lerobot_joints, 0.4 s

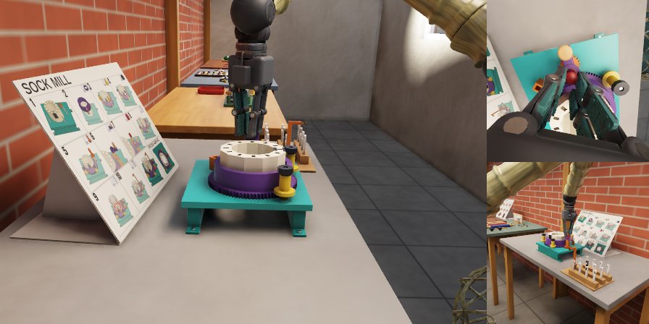R joints 133 32 46 112 -61 -64 -3, 673 -120 152, 0 -1 -100, -89 46 0, 16. Torso joints 546. Base. Camera 657 751 346, 3 -95 -30, -100 -4 3
{"j1.pos": 133.0, "j2.pos": 32.0, "j3.pos": 45.8, "j4.pos": 112.3, "j5.pos": -60.8, "j6.pos": -63.6, "j7.pos": -3.5, "grip.pos": 15, "t1.pos": 545.6, "forward.pos": 0.0, "left.pos": 0.0, "turn_left.pos": 0.0}

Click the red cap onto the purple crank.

{"j1.pos": 133.1, "j2.pos": 32.1, "j3.pos": 45.7, "j4.pos": 112.4, "j5.pos": -60.7, "j6.pos": -63.4, "j7.pos": -3.3, "grip.pos": 24, "t1.pos": 545.6, "forward.pos": -0.2, "left.pos": 0.0, "turn_left.pos": 0.0}
